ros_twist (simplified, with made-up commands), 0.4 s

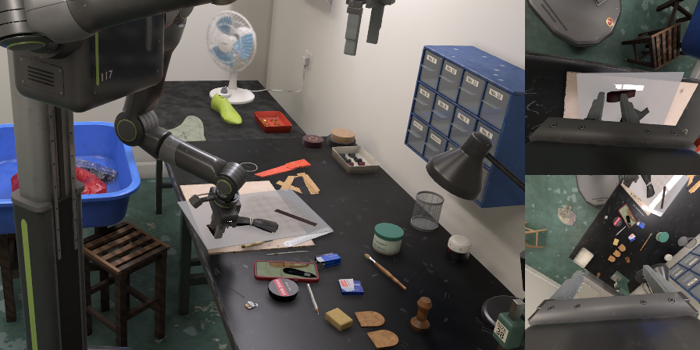R 600 121 657, 0 0 -100, 0 100 0, 110. L 216 286 33, -30 23 -93, -73 57 38, 28. Camera 967 -1003 928, -39 81 -43, 88 47 9

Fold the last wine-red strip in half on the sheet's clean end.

right_twist: {linear: {x: 0.000, y: -0.001, z: 0.000}, angular: {x: 0.00, y: 0.00, z: 0.00}}
right_gripper: {position: 0.110}
left_twist: {linear: {x: 0.040, y: 0.014, z: 0.076}, angular: {x: -0.01, y: -0.06, z: 0.06}}
left_gripper: {position: 0.028}
